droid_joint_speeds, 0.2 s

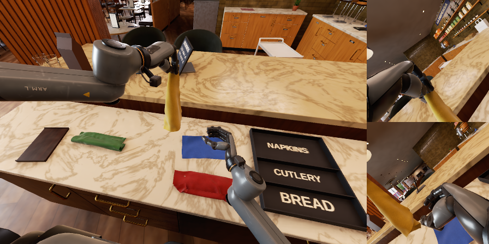R joints -6 28 -38 114 -46 -13 147, 511 -6 192, 39 91 -14, 92 -39 4, 26, tips 16 25 123, 25 68 125, 6 68 125, -15 68 121. L joints -48 125 48 128 17 -26 102, 578 138 415, 54 -19 -82, -76 30 -57, 0, tips 12 -48 122, 23 -45 123, 6 -57 127, -12 -44 119. Torso joints 808. Base. Head 11 46. Camera 129 16 644, 68 14 -72, 20 -98 0

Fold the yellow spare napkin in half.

[-0.25, -0.46, 0.18, -0.12, -0.25, 0.29, -0.02, 0.73, 0.000, 0.000, 0.000, 0.000, 0.000, 0.000, 0.000, 0.000, 0.000, 0.000, 0.000, 0.000, -0.18, -0.07, 0.08, -0.25, -0.33, 0.71, 0.03, 1.00, 0.000, 0.000, 0.000, 0.000, 0.000, 0.000, 0.000, 0.000, 0.000, 0.000, 0.000, 0.000, 0.000, 0.000, 0.000, 0.00, 0.00, 0.00]
